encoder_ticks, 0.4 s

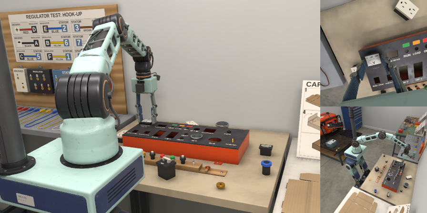R joints -22 65 -13 52 12 64 11, 669 192 91, 0 0 -100, 0 -100 0, 53. Torso joints 415. Base. Camera -578 -494 560, 86 43 -28, 43 -90 -6
1795,2783,1905,2645,2190,2777,2174,53,415,0,0,2048

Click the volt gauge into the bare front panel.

1796,2796,1907,2641,2190,2768,2174,41,415,0,0,2048
